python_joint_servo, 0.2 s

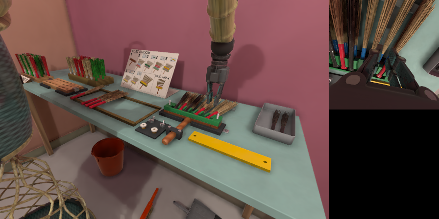R joints 134 31 12 93 -42 -49 4, 793 -405 88, 1 -1 -100, 21 -98 1, 19. Torso joints 618. Base. Camera 175 -690 355, 65 62 -45, 70 -72 2
arm.servo_j([2.342, 0.540, 0.211, 1.618, -0.734, -0.854, 0.070])
arm.gripper.move(0.019)
torso.move(0.618)
base.move(0.000, 0.000, 0.000)

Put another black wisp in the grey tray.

arm.servo_j([2.363, 0.499, 0.222, 1.704, -0.736, -0.812, 0.123])
torso.move(0.620)
